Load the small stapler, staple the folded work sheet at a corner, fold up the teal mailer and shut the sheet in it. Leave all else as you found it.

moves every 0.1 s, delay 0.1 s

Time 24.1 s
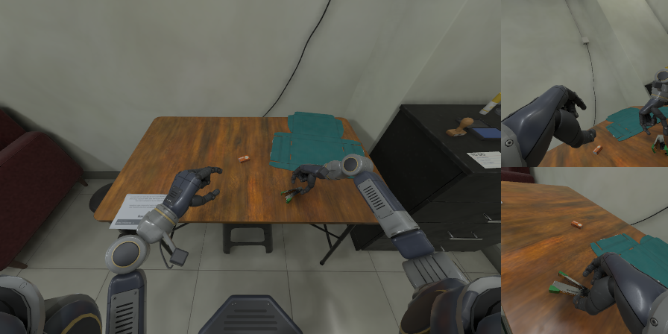C548 R551651356469594484455500589027t515518624i516576625m506544574r490540566l478539560e601612267 L480597323556553563484582445027t515483624i515424626m506457574r490460566l478461559e456627210 E500548

R499517499
R499509499
hold
hold
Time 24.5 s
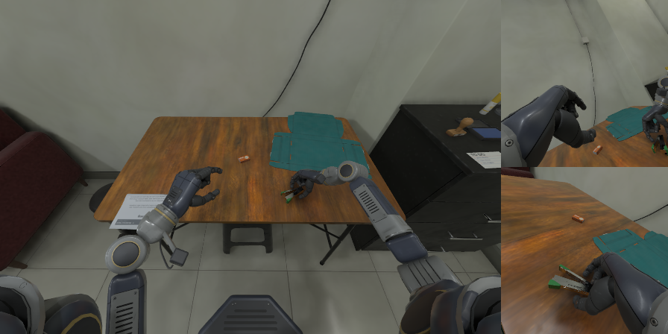C548 R551655356469594484455500589027t515518624i516576625m506544574r490540566l478539560e600613267 L480597323556553563484582445027t515483624i515424626m506457574r490460566l478461559e456627211 E500548

Rt499504501i499497501
Rt499505501
Ri500496500
Rt499506500i500494500
Rt499507499i500494500
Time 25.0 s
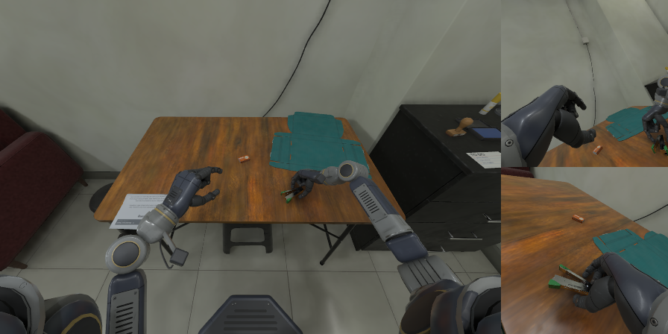C548 R551655356470594484455500589023t516520625i515573625m506544574r490540566l478539560e600613267 L480597323556553563484582445027t515483624i515424626m506457574r490460566l478461559e456627211 E500548

Rt500507499i500495500
Rt499507500i500494500
Rt499505500i500494500
Rt499505500i500494500
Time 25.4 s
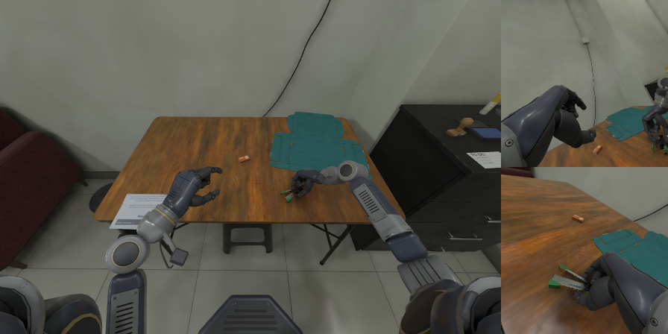C548 R551655356470594484455500589014t516526625i515567626m506544574r490540566l478539560e600613267 L480597323556553563484582445027t515483624i515424626m506457574r490460566l478461559e456627211 E500548

Rt499503499i500497499
Rt500507498i501493498m500500499r500500499l501500499
Rt500512497i501489497m500500497r500500497l501500497
hold
Rt500512497m500500497r500500497l501500497
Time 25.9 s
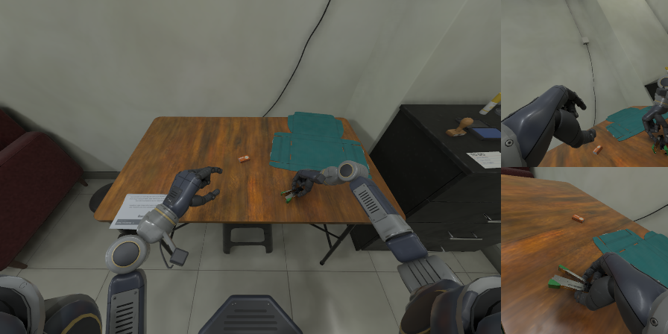C548 R551655356470594484455500589011t516527625i515563625m506544573r490540565l479539558e600613267 L480597323556553563484582445027t515483624i515424626m506457574r490460566l478461559e456627211 E500548

Ri501491497m500500497r500500497l501500497
Rm500500497r500500497
Rm500500497r500500497l500500498
Rm500500497r500500497l500500498
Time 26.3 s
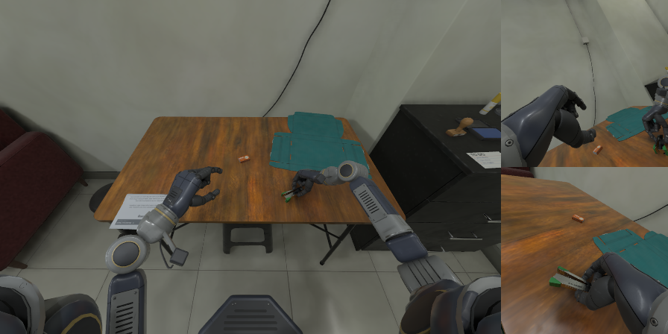C548 R551655356470594484455500589010t516528624i515563625m506544569r490540561l479539554e600613267 L480597323556553563484582445027t515483624i515424626m506457574r490460566l478461559e456627211 E500548

hold
Rm500500497r500501498l500501498
hold
R500497499m500500497r499501498 L499500500
R500484499 L501502502
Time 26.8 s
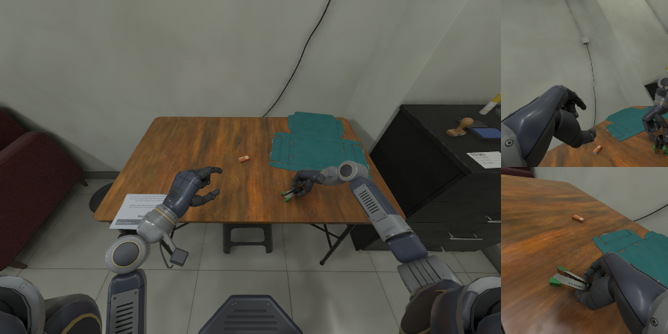C548 R551655356470594484455500589010t515529624i515563625m507544565r490541558l479540552e600613267 L480597323556553563484582445027t515483624i515424626m506457574r490460566l478461559e456627211 E500548

R499469500t500507498i501494498m500501498r499501499l500501499 L504505503
R494461499498502500500t501505499i501496499m500500501r500502500l500501500 L505507504
R487460497495505500500m500500502r500501501l500500501e509483514 L505508505
R477467495491508500500t501507499i501493499 L505509506
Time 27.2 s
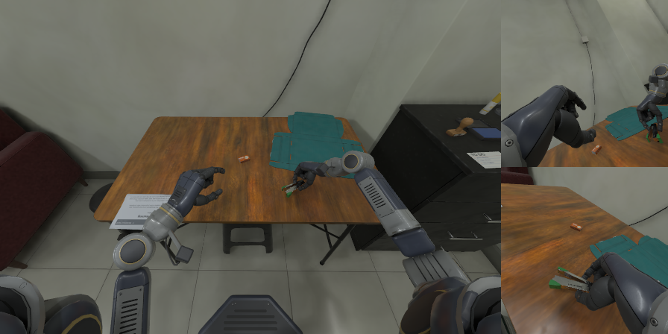C548 R549642355469594483457502590011t515528624i515564625m507544564r490542557l478541552e602610269 L482600325556553563484582445027t515483624i515424626m506457574r490460566l478461559e456628211 E500548

R470477494488511500500i501492498 L506510507
R467484494487512500500t501509498i501490498 L507511508
R466486493486512500500t501510497i501490497m500500499r500501499l500501499 L507511509
R466487493486513500500t501511497i501489497m500501498 L507511508
